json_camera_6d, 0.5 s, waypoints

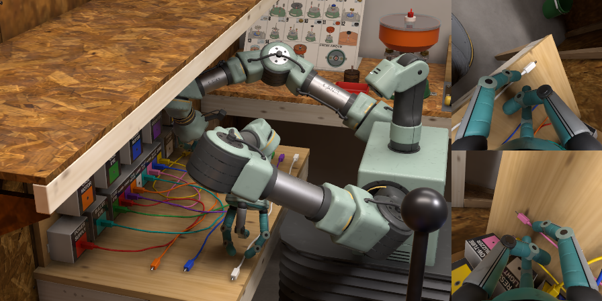R -65 -12 1940, 27 51 82, -35 84 -41, 28, tips 0 28 102, 17 10 147, -17 9 147. L 28 208 1466, -17 97 -17, -25 -21 -95, 29, tips 0 -28 102, 17 -10 146, -17 -10 146. Base. Camera 846, -1 -91 -42
{"right": {"position": [-0.065, -0.012, 1.940], "rotation": [0.896, 0.182, -0.404, -0.353, 0.843, -0.405], "gripper": 0.028, "thumb": [0.000, 0.028, 0.102], "index": [0.017, 0.010, 0.147], "middle": [-0.017, 0.009, 0.147]}, "left": {"position": [0.028, 0.208, 1.466], "rotation": [0.953, 0.120, -0.279, -0.251, -0.205, -0.946], "gripper": 0.029, "thumb": [0.000, -0.028, 0.102], "index": [0.017, -0.010, 0.146], "middle": [-0.017, -0.010, 0.146]}, "base": [0.000, 0.000, 0.000]}

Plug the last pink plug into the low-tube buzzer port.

{"right": {"position": [-0.057, 0.005, 1.967], "rotation": [0.897, 0.181, -0.404, -0.353, 0.843, -0.406], "gripper": 0.028, "thumb": [0.000, 0.028, 0.102], "index": [0.016, 0.009, 0.147], "middle": [-0.017, 0.009, 0.147]}, "left": {"position": [0.029, 0.207, 1.467], "rotation": [0.953, 0.120, -0.280, -0.252, -0.205, -0.946], "gripper": 0.029, "thumb": [0.000, -0.028, 0.102], "index": [0.017, -0.010, 0.146], "middle": [-0.017, -0.010, 0.146]}, "base": [0.001, 0.000, -0.001]}
